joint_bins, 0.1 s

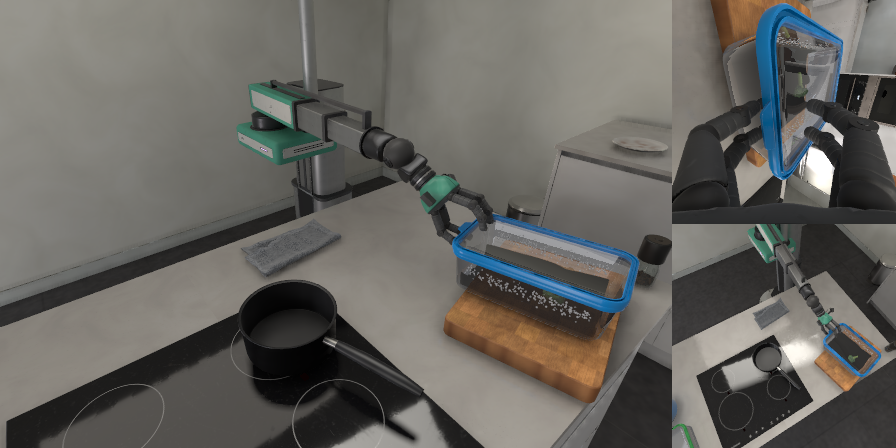R joints -85 157 160 26 -39 -32, 71 991 1045, -21 80 -56, -14 55 83, 50, tips 18 -33 146, 18 33 146, -18 32 146, -18 -34 147. Torso joints 853. Camera 752 1405 1495, -51 -70 -50, -80 60 -3

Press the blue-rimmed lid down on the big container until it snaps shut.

128 128 128 128 128 128 102 128 128 128 128 128 128 128 128 128 128 128 128 128
